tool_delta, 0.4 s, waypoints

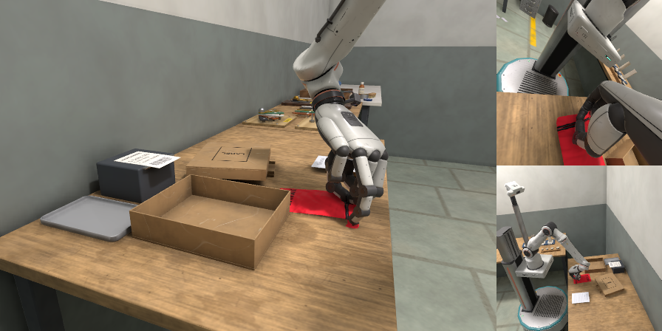R 197 274 567, -12 99 -9, 47 -3 -88, 0, tips 22 58 154, 27 73 156, 9 64 89, -16 123 173, -31 59 72. Base. Camera 283, 0 33 95, 100 -1 0

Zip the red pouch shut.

R503498508505503501500t506523486i505479485m500500500r501486498l500499500 B500500500
